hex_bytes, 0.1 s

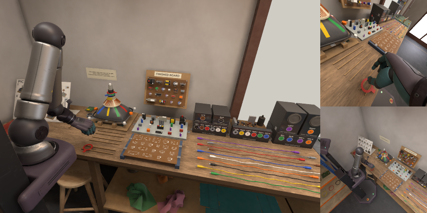R -394 603 798, -1 97 24, 100 -1 9, 13, tips 15 27 124, 16 67 125, 7 44 74, -10 40 66, -21 39 60. Base. Camera 708, 1 46 89, 100 -3 0

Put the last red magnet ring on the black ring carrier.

76E7CC8417E17EE8AEDD8800800800800800800800800800800800800800800800800800800
